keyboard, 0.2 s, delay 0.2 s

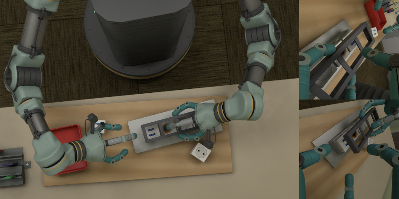R -69 1214 -9, 77 60 20, 51 -40 -76, 70, tips 0 -43 147, 37 21 147, -37 21 147. L 91 1242 33, -76 61 -21, -59 -79 -15, 55, tips 0 33 147, 34 -15 147, -34 -14 147. Base. Camera 1354, 1 100 9, 100 -1 0

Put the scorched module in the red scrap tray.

R> d23 f1 w7 l1 L> d37 r3 w20 x13 index -1 -2 -1
